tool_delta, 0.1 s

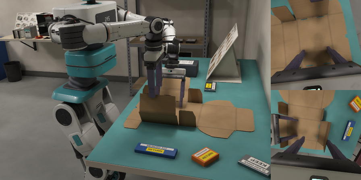R 62 428 1062, 2 100 3, -32 4 -95, 100. L 131 562 1201, -10 95 -30, -95 0 32, 100. Base. Camera 1379, -2 38 93, 100 5 0

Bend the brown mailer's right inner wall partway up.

R464526512501499500499 L495500512500499500501 B500500500
